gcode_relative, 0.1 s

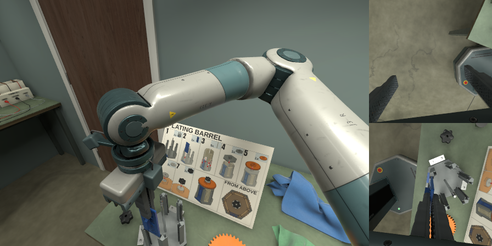R 352 67 245, 0 0 -100, 87 -49 0, 4. L 401 521 372, 0 0 -100, 0 -100 0, 128. Base. Camera 143 -4 623, 84 -7 -54, -8 -100 0

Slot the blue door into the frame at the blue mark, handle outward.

T1 G91 G1 X0.0 Y-0.1 Z-14.5 A0.0 B0.0 C0.0 S0.0
